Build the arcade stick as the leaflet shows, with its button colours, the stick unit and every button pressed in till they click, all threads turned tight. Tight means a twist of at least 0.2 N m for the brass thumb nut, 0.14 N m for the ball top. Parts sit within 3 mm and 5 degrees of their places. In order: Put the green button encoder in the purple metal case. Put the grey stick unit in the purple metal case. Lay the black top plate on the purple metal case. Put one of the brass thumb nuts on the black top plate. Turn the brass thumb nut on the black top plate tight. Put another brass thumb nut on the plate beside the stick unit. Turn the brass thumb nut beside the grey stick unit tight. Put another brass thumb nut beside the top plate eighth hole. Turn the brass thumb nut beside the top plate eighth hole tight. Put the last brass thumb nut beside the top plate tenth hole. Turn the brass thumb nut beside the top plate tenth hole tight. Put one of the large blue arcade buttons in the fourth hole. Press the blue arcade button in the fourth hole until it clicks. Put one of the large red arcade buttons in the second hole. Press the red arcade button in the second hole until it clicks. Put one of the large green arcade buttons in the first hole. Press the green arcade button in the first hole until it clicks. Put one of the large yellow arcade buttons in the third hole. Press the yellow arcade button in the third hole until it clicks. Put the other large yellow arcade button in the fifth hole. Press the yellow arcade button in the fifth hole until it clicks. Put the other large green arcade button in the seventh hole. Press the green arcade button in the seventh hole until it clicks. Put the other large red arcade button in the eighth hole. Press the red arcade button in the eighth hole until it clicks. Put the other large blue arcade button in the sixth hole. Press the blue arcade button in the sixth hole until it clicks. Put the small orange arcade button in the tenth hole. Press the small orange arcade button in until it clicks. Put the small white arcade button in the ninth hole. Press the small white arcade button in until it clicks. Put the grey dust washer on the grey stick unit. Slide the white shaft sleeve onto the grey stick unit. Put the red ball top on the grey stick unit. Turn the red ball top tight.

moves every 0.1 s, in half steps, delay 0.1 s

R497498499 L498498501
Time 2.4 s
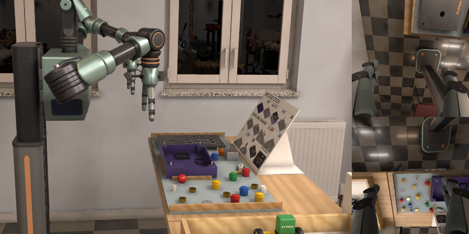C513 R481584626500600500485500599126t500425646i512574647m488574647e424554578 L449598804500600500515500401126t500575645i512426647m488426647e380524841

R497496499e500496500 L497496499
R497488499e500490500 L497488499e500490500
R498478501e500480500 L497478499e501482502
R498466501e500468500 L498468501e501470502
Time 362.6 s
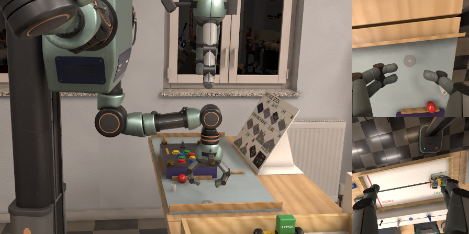C513 R515527456500600500503500600126t500425646i512574647m488574647e451496420 L530643615499600500400499503047t500533629i512469630m488468630e451590617

hold
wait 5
L497502504
hold
hold
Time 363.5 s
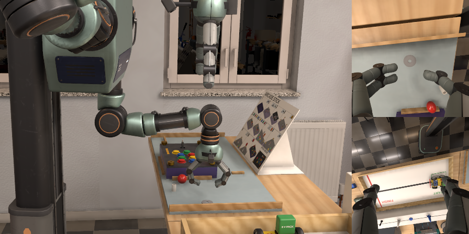C513 R515527457500600500503500600126t500425646i512574647m488574647e451497420 L530643615499600500400499503047t500533629i512469630m488468630e451590617

L499498503
hold
L499500503
L498514501499500498500
L500528500
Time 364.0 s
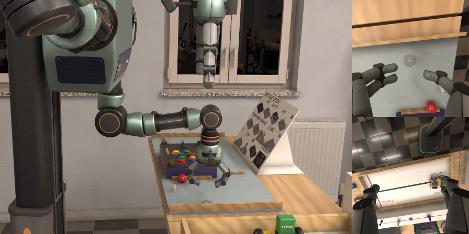C513 R515527457500600500503500600126t500425646i512574647m488574647e451497420 L530644615499600500400499503047t500533629i512469630m488468630e451590617

L498544501
L498550501
L498550501
L499540503
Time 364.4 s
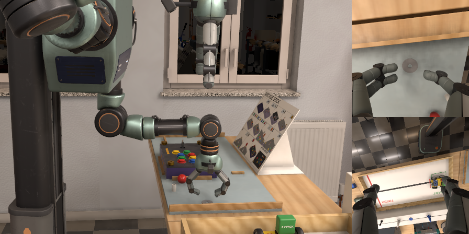C513 R515527457500600500503500600126t500425646i512574647m488574647e451497420 L530653615500600500400500503047t500533629i512469630m488468630e450590617

L499528503
L499514503
L498504501
hold
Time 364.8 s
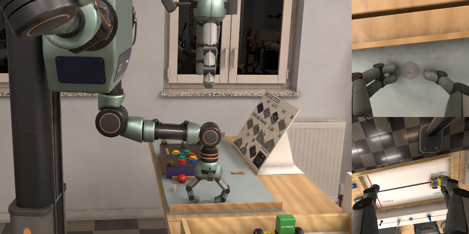C513 R515527457500600500503500600126t500425646i512574647m488574647e451497420 L530658615500600500400500503047t500533629i512469630m488468630e451590618

hold
Lt500496500i500505500m500505500
hold
Lt500496500m500505500
Lt500495500i500505500m500505500
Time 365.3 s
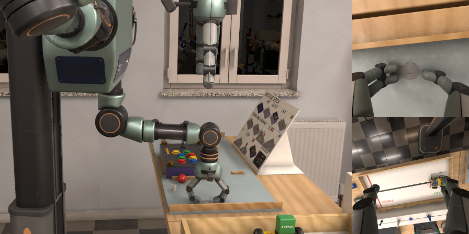C513 R515527457500600500503500600126t500425646i512574647m488574647e451497420 L530658615500600500400500503040t500530629i512473630m488472630e451590617

Li500505500m500505500
Lt500496500i500505500m500505500
Lt500497500i500505500m500505500
Lt500497500i500505500m500505500
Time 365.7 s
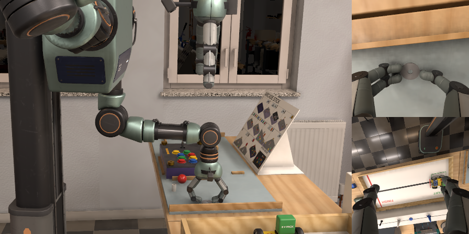C513 R515527457500600500503500600126t500425646i512574647m488574647e451497420 L530658615500600500400500503030t500525630i512478630m488477630e451590617

Lt500499500i500505500m500505500
Lt500500499i500501500m500501500
Lt500498498i500502499m500502499
Li500501499m500501499
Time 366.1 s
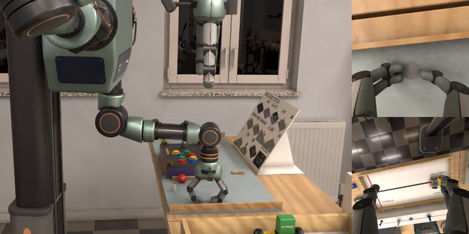C513 R515527457500600500503500600126t500425646i512574647m488574647e451496420 L530658615500600500400500503029t500526630i512480631m488480631e451590617

L498502501t500495498i500503499m500503499
hold
L498502501
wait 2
L499500503
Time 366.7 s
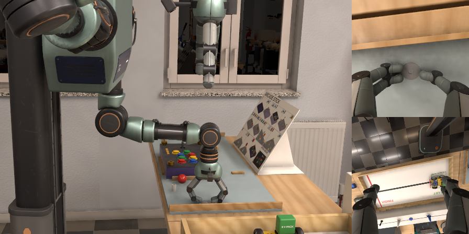C513 R515527457500600500503500600126t500425646i512574647m488574647e451496420 L530658615500600500400500503029t500525629i512479631m488480631e451590617

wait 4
L499482510
L498464522
L498454549
L497456577
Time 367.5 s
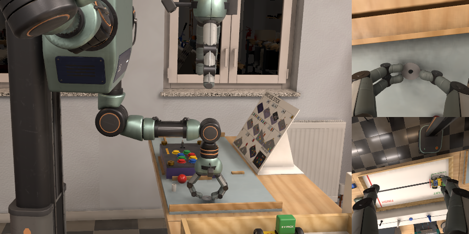C513 R515528456500600500503500600126t500425646i512574647m488574647e451496420 L530654617500600500400500503028t500525629i512479631m488479631e451590619

L498458599500502500500
L498458613
L500458616
L499458619t500496499i500505498m500503498
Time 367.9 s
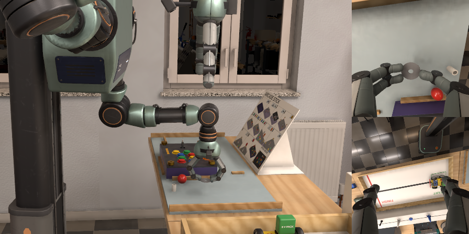C513 R515527457500600500503500600126t500425646i512574647m488574647e451496420 L530645638500600500400500504028t500525629i512479631m488480631e450586640

L499458617
L497458618
L497462618
L499470619
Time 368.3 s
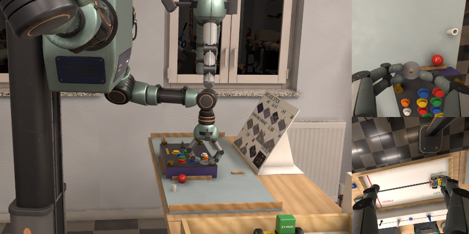C513 R515527457500600500503500600126t500425646i512574647m488574647e451497420 L530637661500600500400500504027t500525630i512479631m488481630e451572668

L500476624
L500482624
L499484622
L497486623i500505497m500501500
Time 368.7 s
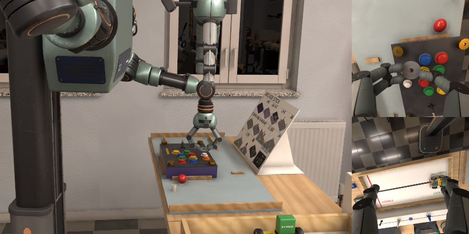C513 R515527457500600500503500600126t500425646i512574647m488574647e451497420 L530633686500600500400500504027t500525630i512479631m488481630e453554684

L497486623
L498486620
L499484619502502499500
L499484615
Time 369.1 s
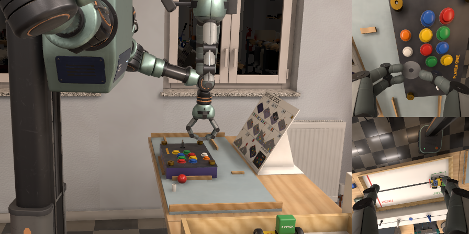C513 R515527457500600500503500600126t500425646i512574647m488574647e451497420 L530630712500600499400500504027t500525630i512479631m488482630e457546689

L499488594
L497492570
L498496538
L498498513
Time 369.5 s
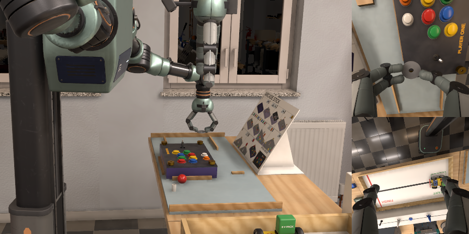C513 R515527457500600500503500600126t500425646i512574647m488574647e451497420 L530628730500600499400501505027t500525630i512479631m488482630e465548688

L497498499m500500501
hold
hold
Lm500502499
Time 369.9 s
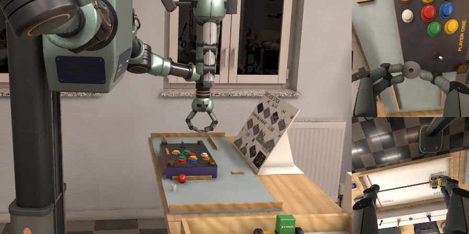C513 R515527457500600500503500600126t500425646i512574647m488574647e451497420 L530628730500600500400500505027t500525630i512479631m488481631e466548688

L499498498
L498498496
hold
L496496497
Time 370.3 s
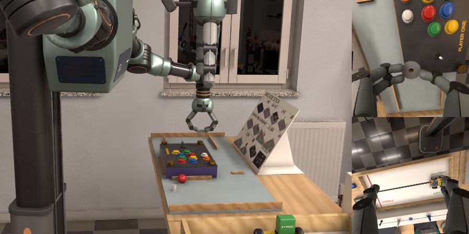C513 R515527457500600500503500600126t500425646i512574647m488574647e451497420 L530628730500600500400500505027t500525630i512479631m488482630e466548688

hold
hold
B495500500
B483501501
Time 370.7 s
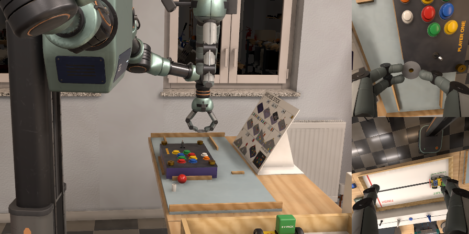C513 R515527457500600500503500600126t500425646i512574647m488574647e451497420 L530628730500600500400500505027t500525630i512479631m488482630e465548688

B468501502
B459501503
B460501503
B472501502
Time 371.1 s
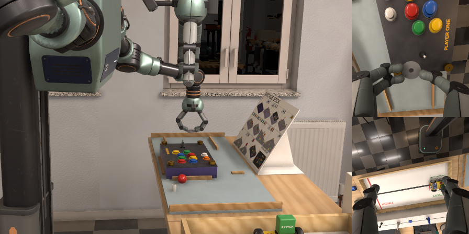C513 R504527459499600500503500600126t500425646i512574647m488574647e441497420 L516628731500600500400500504027t500525630i512479631m488482630e454547689

hold
hold
hold
hold
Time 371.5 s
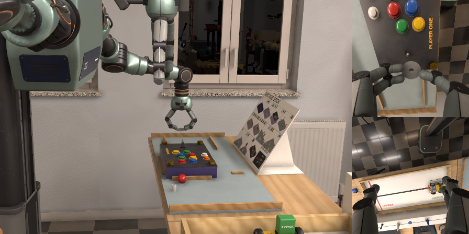C513 R497527459500600500503500600126t500425646i512574647m488574647e434496421 L510628732501600500400501504027t500525630i512479630m488482630e447548689

hold
hold
hold
Lt500496498m500501500
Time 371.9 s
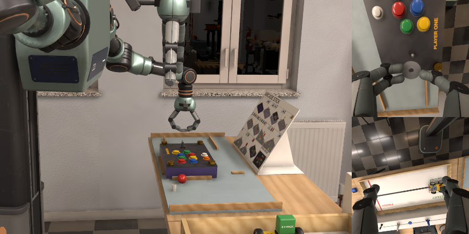C513 R498527459500600500503500600126t500425646i512574647m488574647e435497421 L511628732500600500400500504027t500525630i512479630m488482630e447547689

hold
hold
L503506501
L499510503
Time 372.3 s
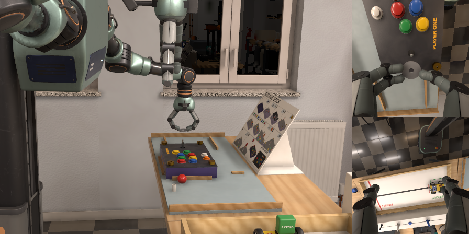C513 R499528459499600500503500600126t500425646i512574647m488574647e434496421 L511628732500600500400500504027t500525630i512479630m488482631e447548689

L497516504500498500500
L497520504
L498526501
L500524500
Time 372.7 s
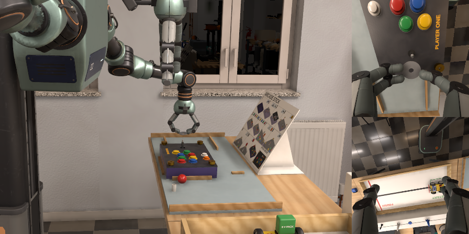C513 R498527459500600500503500600126t500425646i512574647m488574647e434497421 L511632732500600500400500503027t500525630i512479630m488482631e450550687

L501516497
hold
hold
hold
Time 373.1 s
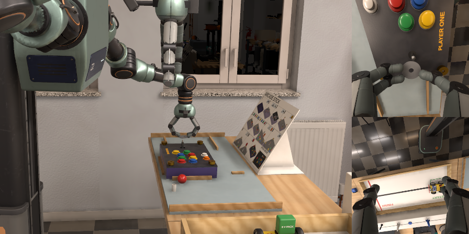C513 R499527459499600500503500600126t500425646i512574647m488574647e434496421 L512635732500600500400500503027t500525630i512479630m488482631e452552685

hold
hold
hold
hold
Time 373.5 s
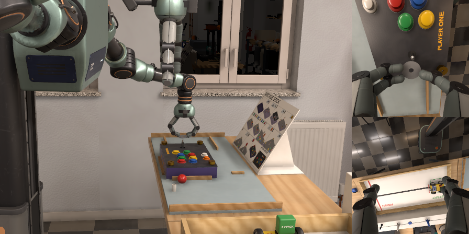C513 R498527459500600500503500600126t500425646i512574647m488574647e434497421 L511635732500600500400500503027t500525630i512479630m488482631e452552685

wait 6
L497498499
hold
hold
L495498482
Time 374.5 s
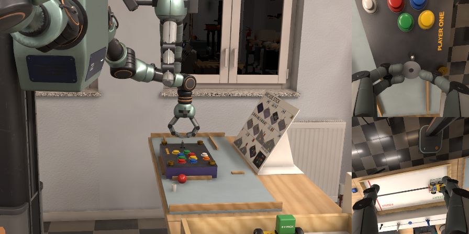C513 R498527459500600500503500600126t500425646i512574647m488574647e434497421 L511635732500600500400500503027t500525630i512479630m488482631e452552685

L492498465
L492500468
L494500485
L498504496
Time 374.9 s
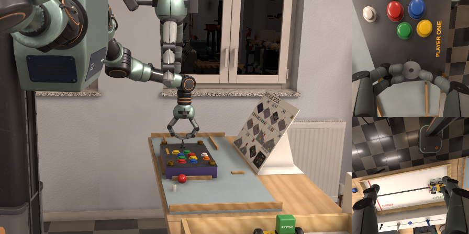C513 R498527459500600500503500600126t500425646i512574647m488574647e434497421 L511635728500600500400500503027t500525630i512479630m488482631e447552687

L500508500
L500510500
L497510499
L497508499
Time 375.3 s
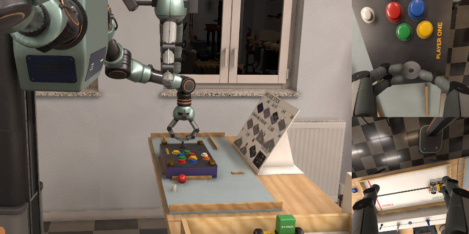C513 R498527459500600500503500600126t500425646i512574647m488574647e434497421 L511637727500600500400500503027t500525630i512479630m488482631e448553686

L497508499500500500500t500495497m500500501
L497510499
L497512499
L497508499
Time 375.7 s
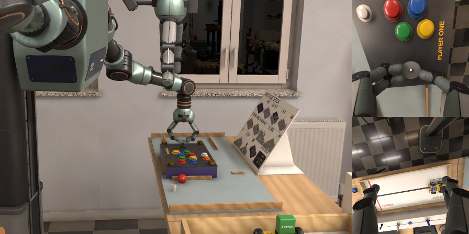C513 R498527459500600500503500600126t500425646i512574647m488574647e434497421 L511639727500600500400500503027t500524630i512479631m488481631e449554685

L500502500
hold
hold
L497506499t500496498i500505498m500502498
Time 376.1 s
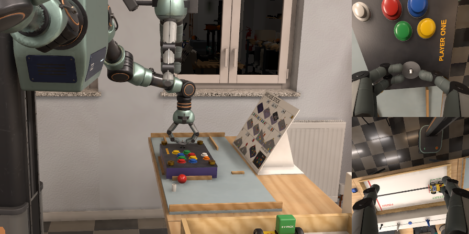C513 R498527459500600500503500600126t500425646i512574647m488574647e434497421 L511641727500600500400500503027t500524629i512479631m488481632e450555684

L498516501
L498520501
L498518501
L497512499
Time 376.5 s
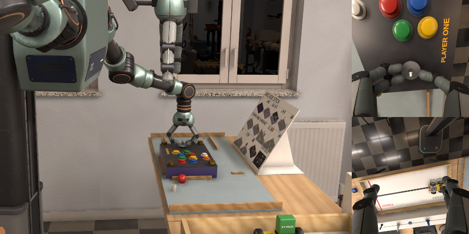C513 R498527459500600500503500600126t500425646i512574647m488574647e434497421 L511643727500600500400500503027t500524629i512479631m488482630e451557683

L497508499
hold
hold
hold
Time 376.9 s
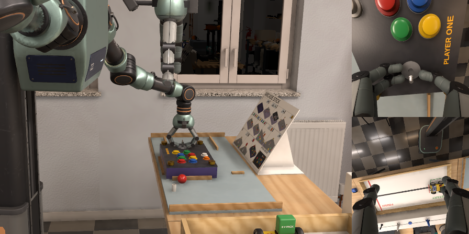C513 R498527459500600500503500600126t500425646i512574647m488574647e434497421 L511645727500600500400500503027t500524629i512479631m488483630e452557682

Lt500498499i500503499m500499500
Lt500500499i500501500m500499500
Lt500502500i500498500m500498500
Lt500503500i500497500m500497500
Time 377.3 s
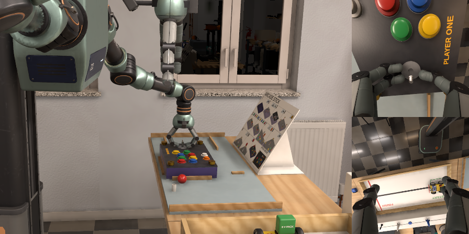C513 R498527459500600500503500600126t500425646i512574647m488574647e434497421 L511645727500600500400500503027t500524629i512479631m488482630e452557682

Lt500505500i500495500m500495500
Lt500509501i500490500m500487500
Lt500507500i500492500
Lt500504500
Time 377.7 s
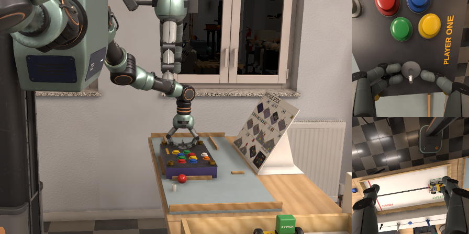C513 R498527459500600500503500600126t500425646i512574647m488574647e434497421 L511645727500600500400500503037t500529629i512474631m488477630e452557682

Lt500501500
hold
hold
hold
L498484501
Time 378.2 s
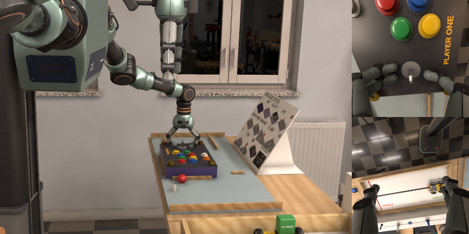C513 R498527459500600500503500600126t500425646i512574647m488574647e434497421 L511645727500600500400500503048t500533629i512468631m488468630e452557682

L498462501
L498442501
L499434498
L498444496
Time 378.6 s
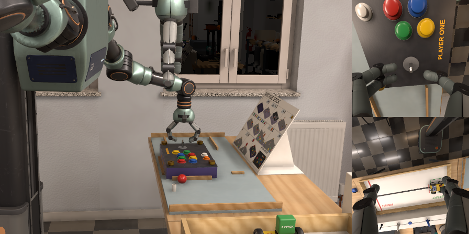C513 R498527459500600500503500600126t500425646i512574647m488574647e434497421 L511637728500600500400500503048t500533629i512468631m488468630e449554685

hold
L497490499
hold
hold
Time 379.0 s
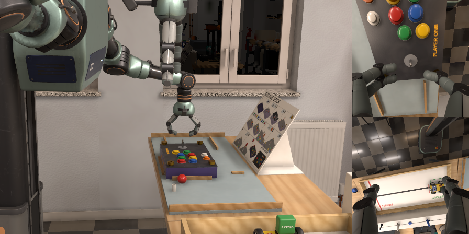C513 R498527459500600500503500600126t500425646i512574647m488574647e434497421 L511632727500600500400500503048t500533629i512468631m488468630e446550688

Lt500501502i500498502m500498502
Lt500509510i500489510m500489510
Lt500522515i500474515m500474516
Lt500536514i500469514m500469515
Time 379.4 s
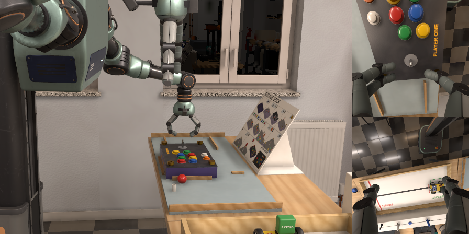C513 R498527459500600500503500600126t500425646i512574647m488574647e434497421 L511632727500600500400500503060t500538636i512462637m488461636e446550688

Lt500528507i500474507m500474507
Lt500519501i500486502m500486502
Lt500509499i500490499m500491499
hold
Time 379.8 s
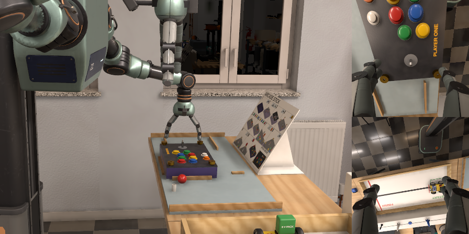C513 R498527459500600500503500600126t500425646i512574647m488574647e434497421 L511632727500600500400500503124t500572646i512431647m488430647e446550688

hold
Li500499500
L498492496t500491500i500509500m500508500
L498480492500502500500t500488500i500513500m500512500
L495474478500506500500i500512500m500511500
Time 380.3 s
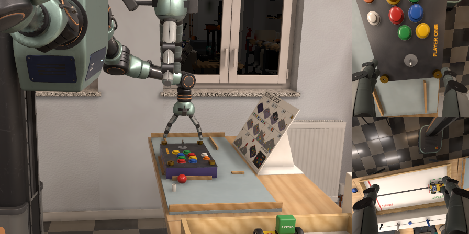C513 R498527459500600500503500600126t500425646i512574647m488574647e434497421 L511632727500600500400500503126t500573646i512428647m488428647e445550688

L494478460502510499500t500491499i500511499m500511499
L491490439500514500500t500493500i500511500m500511500
L490500423499516498500t500494500i500512500m500511500
L488506415499520498500t500494500i500513500m500512500
